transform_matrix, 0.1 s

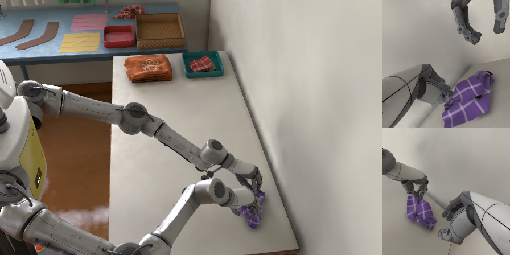R 826 -162 131, 17 4 -98, 97 16 18, 30, tips 15 27 134, 25 74 136, 7 73 136, -11 74 132. L 910 -25 59, 41 -25 -88, -75 46 -48, 0, tips 18 -48 134, 26 -55 136, 7 -51 135, -11 -52 132. Base. Camera 498 -952 1288, 12 73 -68, 99 -14 2
right matrix: -0.167 0.970 0.175 0.826 0.986 0.163 0.036 -0.162 0.006 0.178 -0.984 0.131; gripper: 0.030; thumb: 0.015 0.027 0.134; index: 0.025 0.074 0.136; middle: 0.007 0.073 0.136; ring: -0.011 0.074 0.132
left matrix: -0.523 -0.745 0.414 0.910 -0.853 0.459 -0.249 -0.025 -0.004 -0.483 -0.875 0.059; gripper: 0.000; thumb: 0.018 -0.048 0.134; index: 0.026 -0.055 0.136; middle: 0.007 -0.051 0.135; ring: -0.011 -0.052 0.132
base: 0.000 0.000 0.000

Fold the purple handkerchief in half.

right matrix: -0.167 0.970 0.175 0.826 0.986 0.163 0.035 -0.162 0.006 0.178 -0.984 0.131; thumb: 0.014 0.027 0.134; middle: 0.007 0.074 0.136
left matrix: -0.524 -0.746 0.411 0.907 -0.851 0.460 -0.252 -0.023 -0.001 -0.482 -0.876 0.066; thumb: 0.018 -0.046 0.134; index: 0.024 -0.054 0.135; middle: 0.007 -0.055 0.135; ring: -0.011 -0.055 0.132
